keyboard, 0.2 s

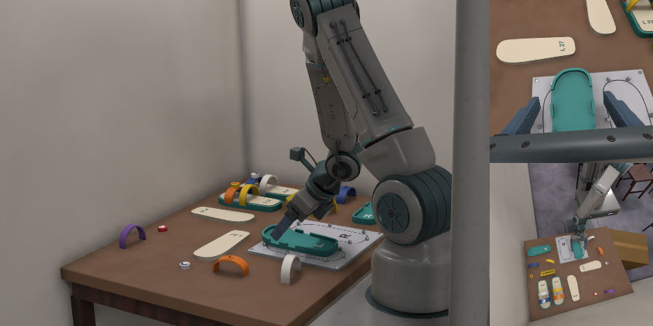R 68 610 1648, -50 75 43, 58 -9 81, 92. Base. Camera 665, -1 27 96, 100 5 0

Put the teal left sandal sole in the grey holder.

> a7 f11 w5 i2 l1
